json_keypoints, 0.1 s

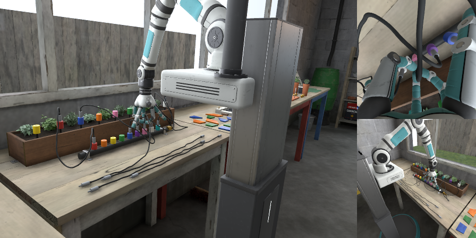R 532 -91 85, 0 1 -100, 100 1 0, 6, tips 0 -12 133, 112 -36 130, 7 9 133, -6 8 134, -111 -36 131. Base. Camera -383 826 455, 59 -77 -25, -78 -62 5
{"arm": {"points": [532.3, -91.6, 205.0, 519.0, -90.9, 85.0, 545.4, -90.6, 85.0], "thumb": [0.0, -12.5, 133.0], "index": [112.1, -36.4, 129.9], "middle": [7.2, 8.7, 133.0], "ring": [-6.2, 7.6, 133.8], "little": [-111.2, -36.3, 130.7]}, "base": [0.0, 0.0, 0.000]}

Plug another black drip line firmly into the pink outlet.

{"arm": {"points": [532.2, -91.4, 204.5, 522.0, -90.7, 84.6, 542.0, -90.5, 84.5], "thumb": [0.0, 1.5, 122.0], "index": [104.1, -33.4, 136.9], "middle": [-0.8, -1.3, 123.0], "ring": [1.8, -2.4, 122.8], "little": [-103.2, -33.3, 137.7]}, "base": [-0.1, 0.0, 0.000]}
